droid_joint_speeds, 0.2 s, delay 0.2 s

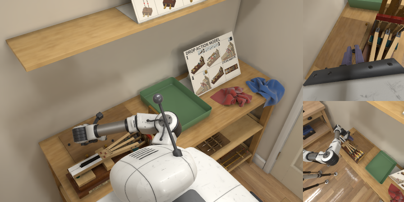R joints 60 111 -99 117 -118 93 116, 762 -154 1027, 40 -62 -68, -84 -54 0, 11. Torso joints 668. Base. Camera -117 219 2093, 59 -44 -68, -59 -81 1

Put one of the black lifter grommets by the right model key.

[0.73, 0.04, 0.18, 0.38, -0.01, -0.19, -0.20, 0.93, -0.003, 0.000, 0.000, 0.00]
